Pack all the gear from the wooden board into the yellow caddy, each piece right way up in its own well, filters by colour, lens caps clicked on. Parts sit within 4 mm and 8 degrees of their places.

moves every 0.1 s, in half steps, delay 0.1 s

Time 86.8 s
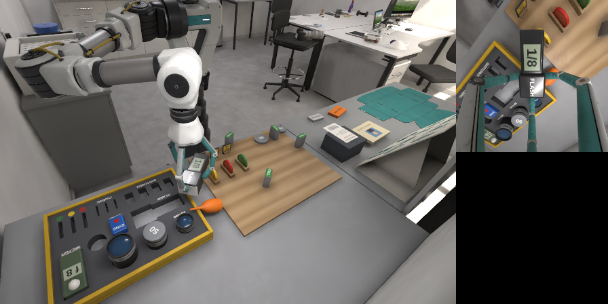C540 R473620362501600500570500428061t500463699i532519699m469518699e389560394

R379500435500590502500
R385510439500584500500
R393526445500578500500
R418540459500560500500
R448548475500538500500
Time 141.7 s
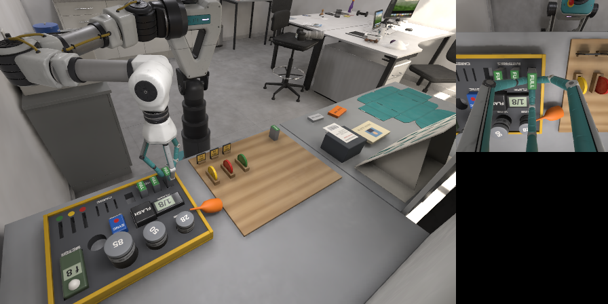C540 R456629375500600501600500505018t500484699i515508699m488507699e370557404

R502510502
R502512502
R500512504
R500510504i478483489m519486491
R500510504
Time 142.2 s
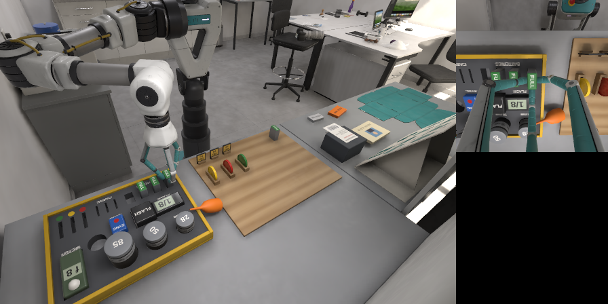C540 R456631375500600501600500505018t500484699i514508699m488507699e370558404

R502510502
hold
R502502502
hold
hold
R500496504t501514495i483487492m515490494
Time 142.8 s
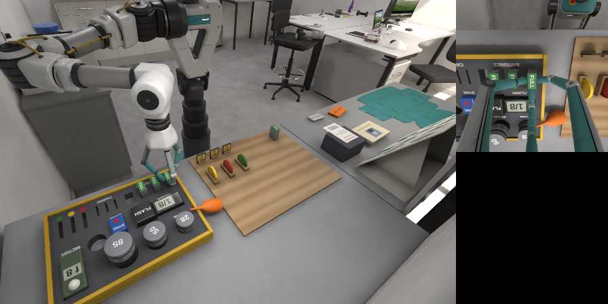C540 R456633375500600501600500505019t500484699i514508699m487507699e370559404

Rt500505499i494496498m505497499
Rt500499500i501500500m499500500
R500492502t500499500i501501500m499500500
R500476502t500499500i501501500m499501500
R504456504t500501500i499499500m500500499
R516442516500496500500t500498500i502501500m498501500
R536438532500490500500t500494500i504502500m494504500
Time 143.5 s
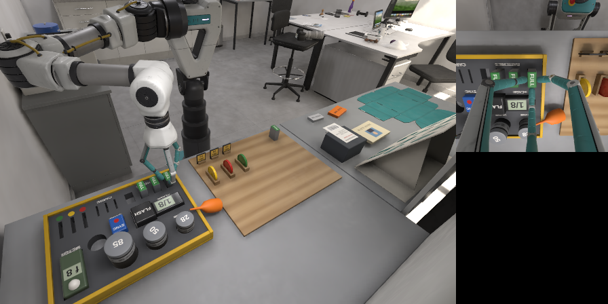C540 R457629375500600501600500505023t500482699i516509699m486508699e370557403

R571450559500478500500t500495500
R601462583500468500500t500497500i503502500m496503500e574498459
R623478603500462500500e601502451
R633486611500458500500
R635492616500458500500
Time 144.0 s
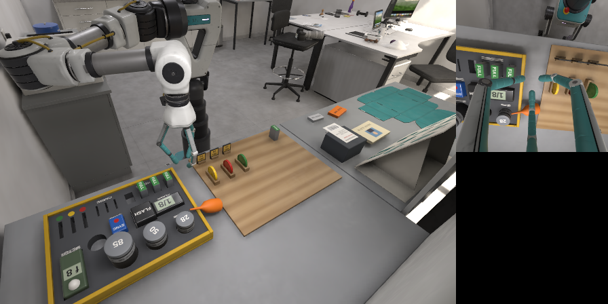C540 R471622387500600501598500520035t500476699i521512699m480512699e381557397

R635494616500456500500
R637496616500458500500
R637496616500456498500
R637496616500458498500e662508490
R637494614500458498500e662502500
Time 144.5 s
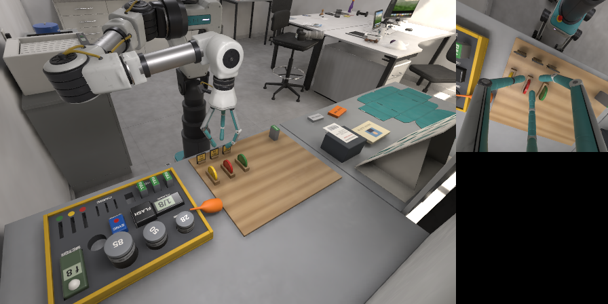C540 R502621412499600501586500551036t500476699i521512699m479512699e418560388

R637494614500458498500e664498512
R637496614500456498500
R635496616500456498500
R635498616500456498500
R631504613500458498500
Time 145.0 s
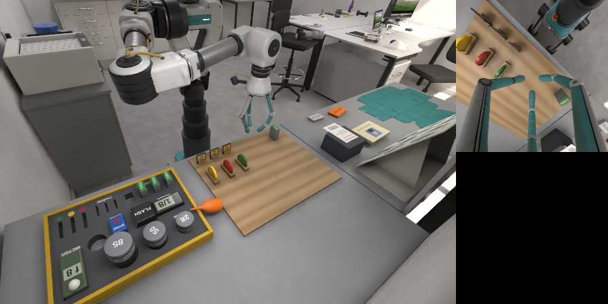C540 R527620432499600501569500572036t500476699i521512699m479512699e447560391

R621514605500462498500
R591530579500472498500
R557540549498482498500
R526532524
hold
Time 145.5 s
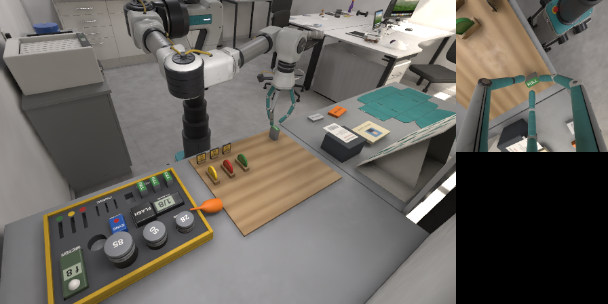C540 R550625450499600500549500587036t500476699i521512699m479512699e473562403

hold
hold
hold
R502514504
R502530504t500502500i498499500m501499500
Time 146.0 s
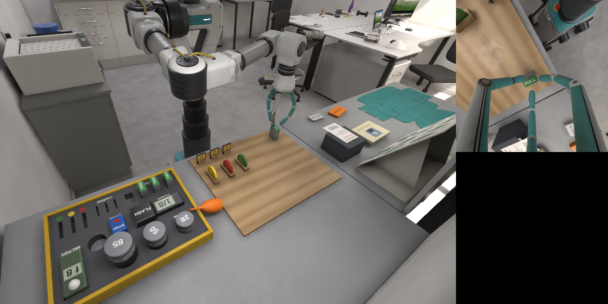C540 R551627451500600500548500588036t500476699i521512699m479512699e473563403

R502542504t500504500i496498500m503498500
R502544504t500504500i496498500
R502532504t500504500i496498500m503498500
Rt500504500i496498500m503498500
Rt500504500i496498500m503498500
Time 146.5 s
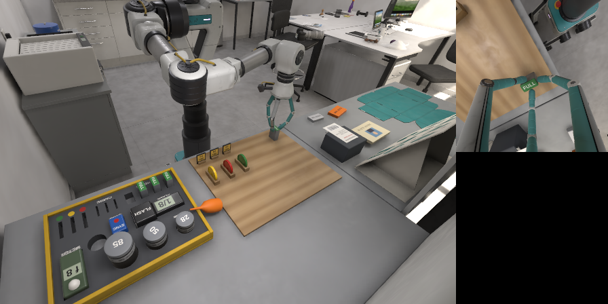C540 R551634451500600500548500588027t500480699i517510699m483510699e473567404

Rt500499500i501500500m503498500
Rt500504499i495497498m504498499
Rt500512496i486492494m513493495
Rt500518494i479488492m519489492
Rt500513496i484490494m515490494
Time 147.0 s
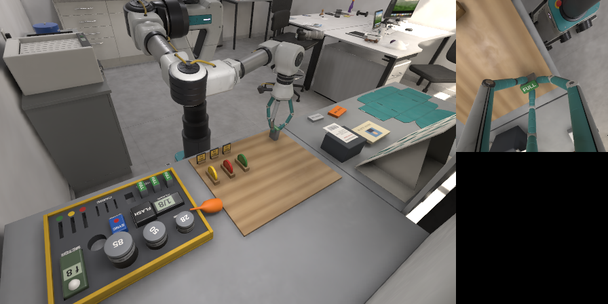C540 R551635451500600500548500588021t500483699i514509699m485509699e473567404

hold
hold
R496476500500502500500
R490454494500508500500
R464432474500528500500
R435426453500548500500e431466455
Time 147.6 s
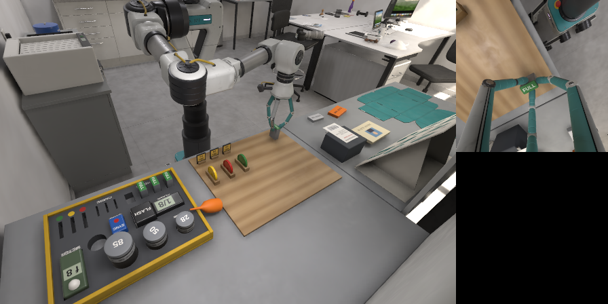C540 R550632451500600500549500587020t500484699i513508698m486509699e472566403

R405436429502570500500t500514496i483490494m517488493e397472443
R389452413500584500500t500516494i481488492m519487491
R379470407500592500500t500518493i479487491m522486490
R375480407500594500500
R373486405500594502500t500517494
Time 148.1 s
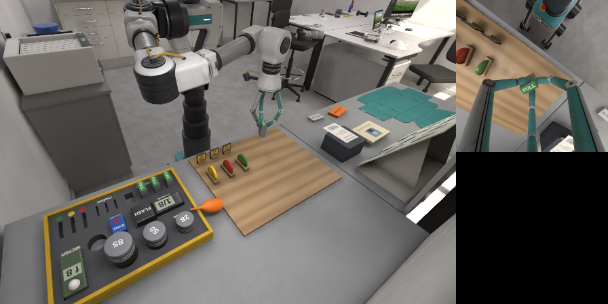C540 R533621437501600500583499555019t500484698i513508698m486509698e452561393

R373488405500594502500i479487491m521485490
R375488405500594502500
R375486407500596502500
R375486407500596502500
R375488405500596502500
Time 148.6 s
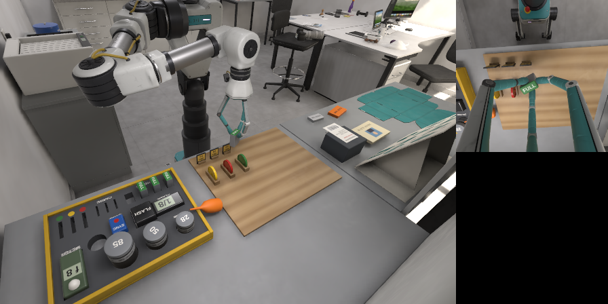C540 R507618417501600500600499491019t500484698i513508698m486509698e420561388

R375488405500594502500e346480526
R373488405500594502500
R375486405498594502500
R375486405498594502500
R375486405498594502500
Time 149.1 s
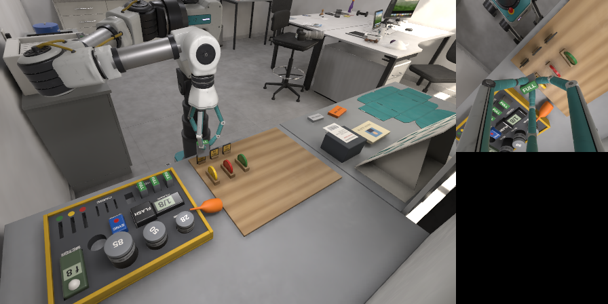C540 R480616397501600500572499431019t500484698i513508698m486509698e390557394

R375486405498596502500
R373486405498596502500m521484490
R373488405500594502500
R373490405500594502500
R377492405498592502500
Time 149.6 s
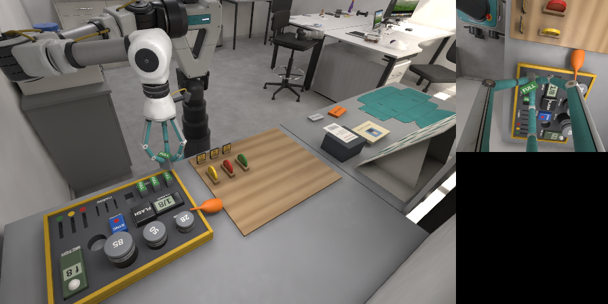C540 R454614377500600500513500401019t500484698i513508698m486508698e368554404

R387502413498586502500
R401514427498574502500
R433536453498550502500
R464552476498528502500e484504514
R488558492e490502508
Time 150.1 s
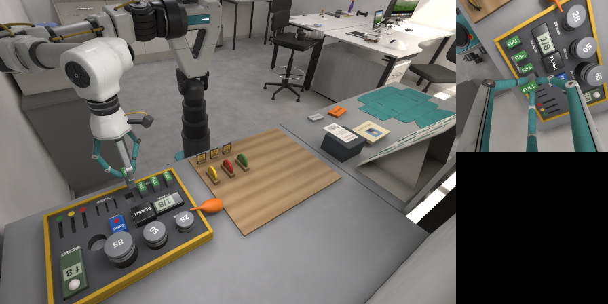C540 R432618360499600500456500410019t500484698i513508698m486508698e357553413

R498556500e496506504
R500538502
hold
hold
hold
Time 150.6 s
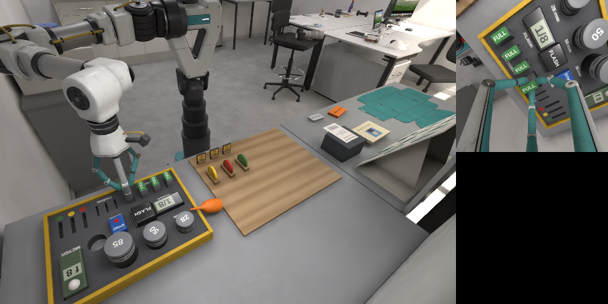C540 R431627359498600500453499411019t500484698i513508698m486508698e357554413

hold
hold
R502500502498498500500
R506502500498496500500
R504506502498496500500
R504508502
